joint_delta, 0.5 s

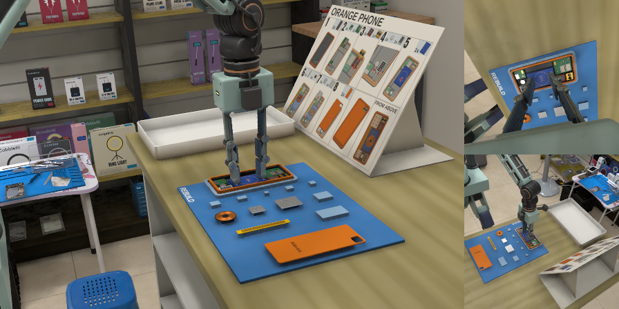R joints -16 36 3 94 -2 50 -68, 532 163 39, 0 0 -100, 100 -5 0, 37. Torso joints 334. Camera 150 -782 467, 33 87 -36, 93 -37 -7

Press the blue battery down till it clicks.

R500500500500500500500463
